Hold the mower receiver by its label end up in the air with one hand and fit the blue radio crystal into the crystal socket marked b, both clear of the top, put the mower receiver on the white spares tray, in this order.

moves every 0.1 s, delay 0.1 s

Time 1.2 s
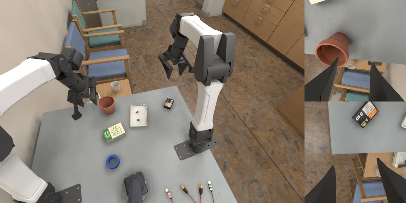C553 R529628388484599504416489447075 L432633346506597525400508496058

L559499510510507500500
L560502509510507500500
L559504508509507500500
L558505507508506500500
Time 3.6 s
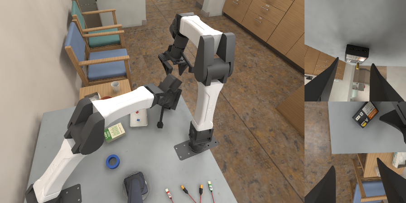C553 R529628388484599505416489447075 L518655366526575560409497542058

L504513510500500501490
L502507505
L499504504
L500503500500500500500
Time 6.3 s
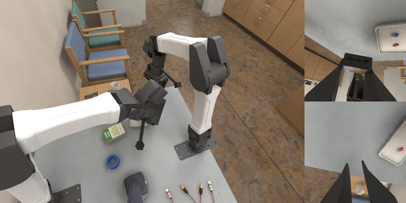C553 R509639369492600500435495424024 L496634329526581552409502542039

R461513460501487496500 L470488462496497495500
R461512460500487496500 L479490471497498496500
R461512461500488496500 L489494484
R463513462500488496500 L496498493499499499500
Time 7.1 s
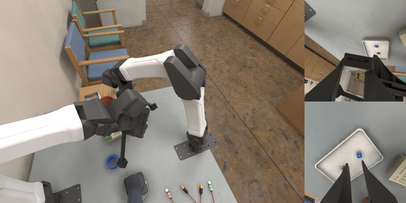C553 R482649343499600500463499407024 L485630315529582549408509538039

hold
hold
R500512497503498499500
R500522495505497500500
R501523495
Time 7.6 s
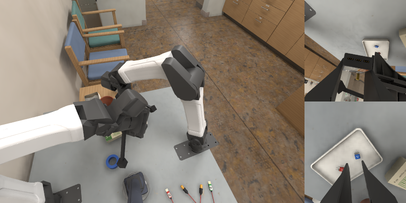C553 R481651342499600501464501407024 L485630315529582549408509538039

R501516499
R500508501501500500500
R500505499
hold
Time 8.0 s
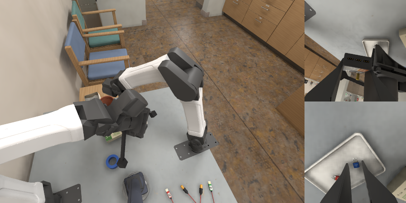C553 R481657341499600504466503406024 L485630315529582549408509538039

hold
hold
R496500500500500500497
R492498500500500502496
R492500501
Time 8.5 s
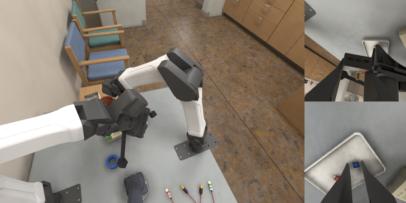C553 R481657341498600504466503406020 L485630315529582549408509538039

R496503501
hold
hold
R498500499500499500497
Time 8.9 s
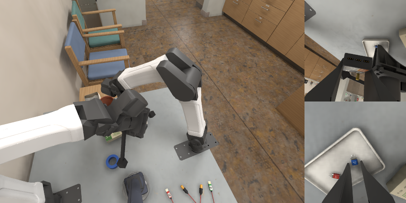C553 R479658342497600504466503406020 L485630315529582549408509538039

R498500499500499500496
R499501500
R499501500500500500497
R499501499500500500500
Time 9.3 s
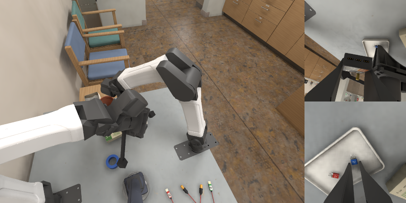C553 R479658342497600504466503406013 L485630315529582549408509538039

R500501500500500500497
hold
hold
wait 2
R500501500500500500508
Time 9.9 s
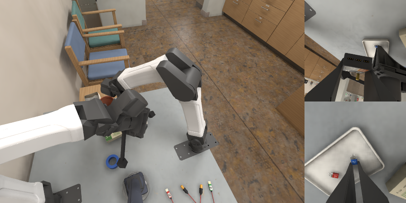C553 R479658342497600504466503406010 L485630315529582549408509538039

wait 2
R500501499
R501501499
R503500500
R503500499
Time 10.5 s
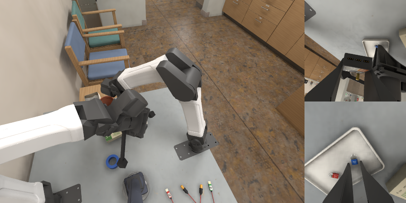C553 R479658342497600504466503406018 L485630315529582549408509538039

R502501498500500501500
R502501500
hold
hold
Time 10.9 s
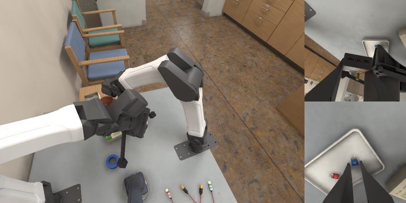C553 R480658342496600505466503406018 L485630315529582549408509538039

R502501499500500499497
hold
R502501500500500500497
hold
R502501500500500499497
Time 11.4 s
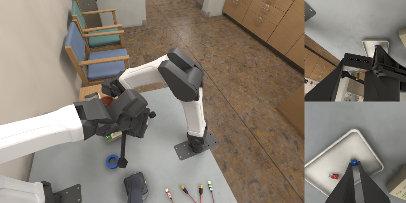C553 R480658341496600505466503406012 L485630315529582549408509538039

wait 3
R500501500500500500500
hold
hold
R504489505498499505495
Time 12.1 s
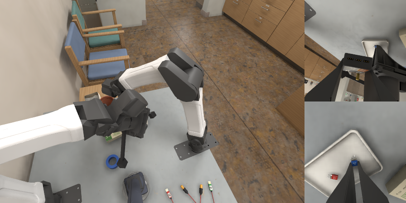C553 R480658341496600505466503406010 L485630315529582549408509538039

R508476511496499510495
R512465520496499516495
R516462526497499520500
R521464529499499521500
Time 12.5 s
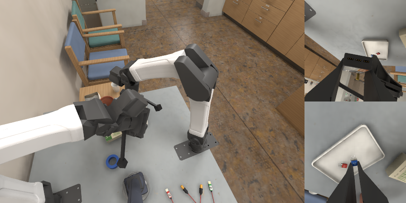C553 R483648347480598500467494406010 L485630315529582549408509538039

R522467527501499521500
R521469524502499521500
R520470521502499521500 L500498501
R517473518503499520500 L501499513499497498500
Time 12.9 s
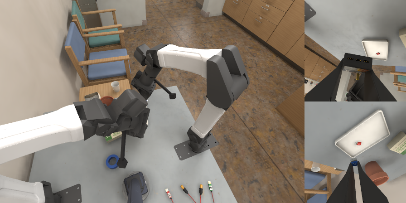C553 R492635358453588501471486405010 L485630316528582549408509538039

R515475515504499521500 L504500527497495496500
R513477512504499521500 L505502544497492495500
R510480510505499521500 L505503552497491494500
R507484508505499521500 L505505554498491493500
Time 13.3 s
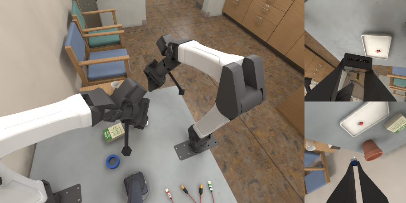C553 R497625365430572505477484404010 L486631327528583548406515530039

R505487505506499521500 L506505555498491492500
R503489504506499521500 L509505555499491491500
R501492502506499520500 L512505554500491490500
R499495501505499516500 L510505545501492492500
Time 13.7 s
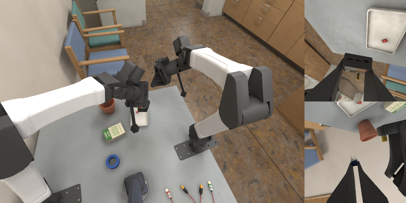C553 R499621367413548508482485403010 L489633348531582549405526518039

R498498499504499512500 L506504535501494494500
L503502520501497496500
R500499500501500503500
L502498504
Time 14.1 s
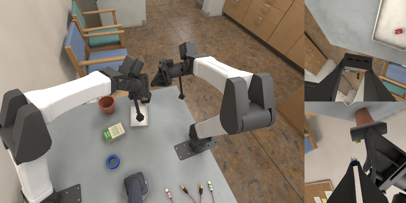C553 R499620367407536509485487402010 L491635359533579551406532511039

hold
hold
R496500495502501501500 L504496500501500494500
R492499490504502502500 L505493497501500490500
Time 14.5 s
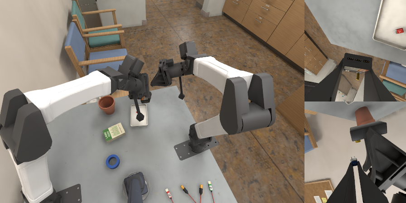C553 R498620367407535510485488402010 L491635359533579552406532511039

R491499489504502502500 L505492496501500489500
R491498492504502502500 L504490497502500489500
R493500494504501502500 L504490498502500490500
R495502493503501502500 L503490498502500491500
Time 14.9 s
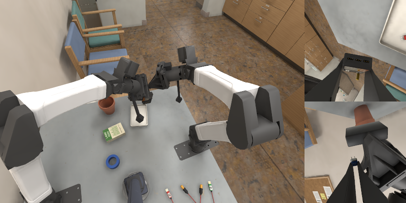C553 R495619363406532514483493402010 L493634357544573552411545512039

R497503494502501501500 L503492499502499493500
R498502496 L502494500501499495500
hold
R500501499501500500500
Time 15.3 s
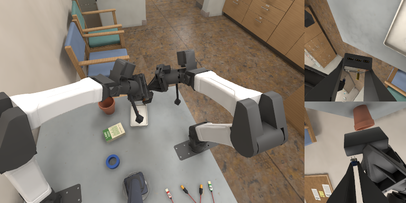C553 R494620361406530516482495402010 L493632357548570553415551511039

hold
hold
R499503499499500497500
R500507499499499495500 L500495501
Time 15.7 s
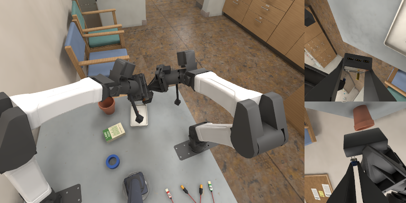C553 R494620361406530516482495402010 L494632357548570553415551511039

R501508499498499495500 L500493502502500498500
R502507499498500496500 L501492503
R502506499
L501490504503499498500
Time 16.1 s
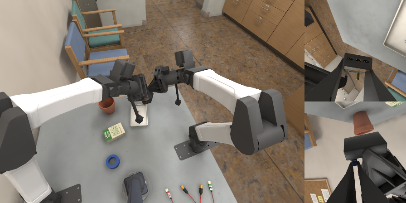C553 R494622360407535514483495402010 L493633357549570552415551511039

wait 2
R504508498497502497500 L500486508505499498500
R506512496496502496500 L500481511506498497500
R508518493493503495500 L500474516509497495500
R510525490490504493500 L499466521511496494500
R513531488487504492500 L498458526514495493500
R515536485485505490500 L497451530516494492500
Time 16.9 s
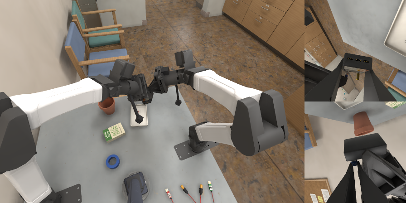C553 R495622361408536515482495402010 L493632357549569553415551511039

R515537485484505490500 L497450530517494492500
R515537485 L496450530
hold
hold
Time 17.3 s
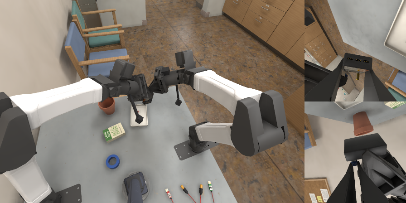C553 R495622360408535514483495402010 L493632357549569553415551511039

R516538487484508489500 L497449530
R517540488484510488500 L497448530
R518543488484511487500 L496446532518493492500
R519544487484510486500 L496443533
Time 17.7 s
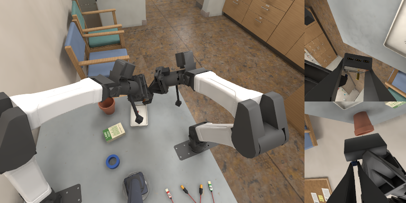C553 R495623360408535516481495402010 L493632357549569553415551511039

R519544486483509486500 L497443533519493491500
hold
L497443534
hold
R519544485 L497441535
R521549480479508485500 L495432541523491489500
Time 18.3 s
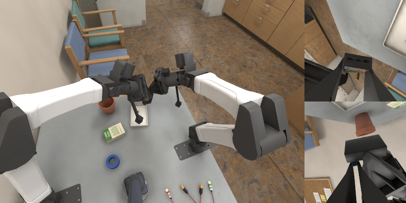C553 R495623360409536518479495402010 L493632357549570553415551511039

R524555476475507484500 L493421547527489488500
R525558473473507483500 L493416550528489487500
R527559471472508482500 L492412552530488487500
R527559471 L491411552
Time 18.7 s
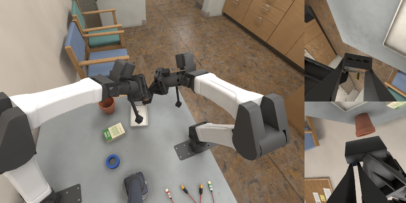C553 R495624360409537517479494402010 L493632357548569553415551511039

L491411552530488486500
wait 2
R522547476478507485500 L493426542524490489500
R516535482483505489500 L495442532519493491500
R511525488488503492500 L497457523514495493500
R506514493493502495500 L499472514509497495500
R501502500499501499500 L500488504503499498500
R497493505503500502500 L502501496499501500500
R497491506504500502500 L502503495498501500500
R497491506 L500503496
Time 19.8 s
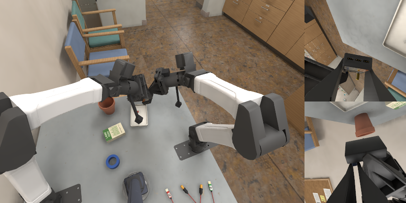C553 R495623360408535517480495402010 L494633356549570552415551512039

hold
L501504496
L501503496
R499496504502500501500 L500499500500500499500
R501500502501501499510 L500494503501499499500
R500500501501500499507 L502493502502499498500
L502494502
R500499501500500500500
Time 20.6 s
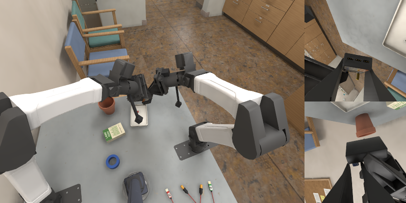C553 R495623360408536517480496402019 L493633356548570552415551511039

R500498500
R503494500
R508489502 L501494501502500500500
R513484506502503500500 L498501497503499503500
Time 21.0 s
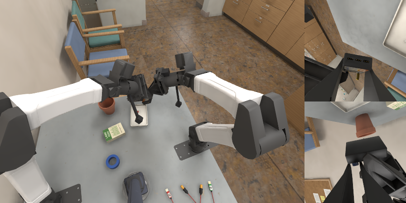C553 R495623360408536517480495402017 L493633356549570553415551511039

R517481512504506500500 L493509492504497508500
R522477519505507501500 L490520483504496512500
R526475524505507501500 L488527477505495514500
R525475521 L486527477505494515500
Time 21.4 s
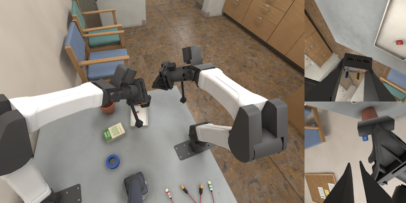C553 R502616365410535525473499404017 L491638353539573556409541510039

R520480512 L485523480505494515500
R506494492498498500500 L488515486505493515500
R493507474496494500500 L491509491505492514500
R491509474495493500500 L495505497504492514500
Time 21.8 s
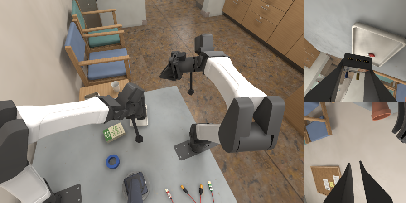C553 R509609370411534529470502405017 L485648345521576562403523505039

R495505484496493500500 L497504501503492514500
R498502492497495500500 L499505502502493513500
L499506501501494509500
L500504500500497505500
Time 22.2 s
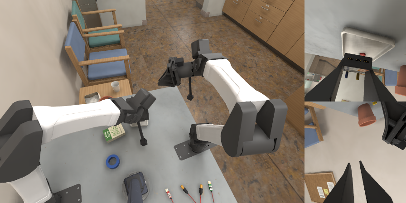C553 R507613362409536518479495402017 L483650344497574567400501494039

hold
L502499501501499500500
hold
hold
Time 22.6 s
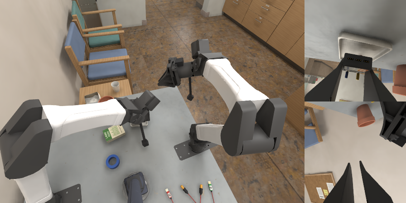C553 R507613362409536518479495402017 L483652344492574566400496491039

L500506503500501500500
R499498500 L499513505
L499516503499501500500
L499514502
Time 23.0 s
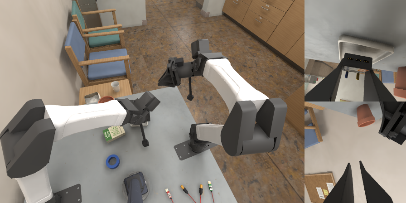C553 R507613362409536518479495402017 L483654344492574566400496492039

L499511501
L499508501
hold
hold
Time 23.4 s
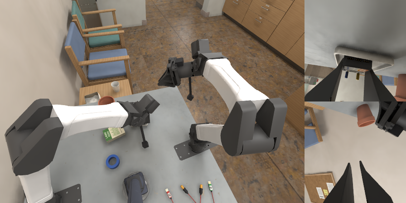C553 R507613362409536518479495402017 L482658344492575566400496492039

hold
L499503501500500501510
hold
hold
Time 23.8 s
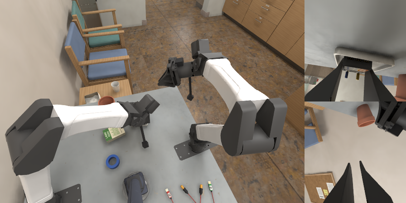C553 R507613362409536518479495402017 L483658345492575566400496492048

L499502501
L499501500
L499497496
L499489489
L501475478
L504463469
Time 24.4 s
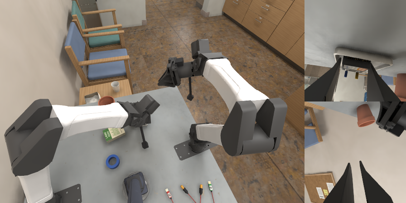C553 R507613362409536518479495402017 L482657343491575566400496492049

L505458466
L505461469
L502474480
hold
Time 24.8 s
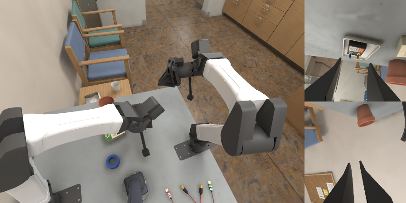C553 R507613362409536518479495402017 L484643330492575566400496493049

hold
hold
L500497500
hold
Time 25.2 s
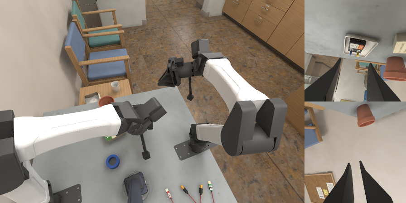C553 R507613362409536518479495402017 L484641328492575566400495493049

hold
hold
hold
hold
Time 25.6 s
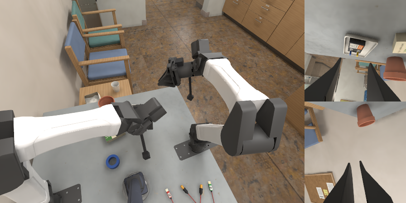C553 R507613362409536518479495402017 L484641328491575565400495493049

hold
hold
hold
hold
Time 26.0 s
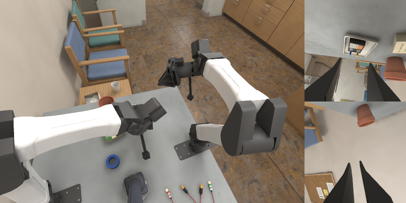C553 R507613362409536518479495402017 L484641328491575565400495493049

done
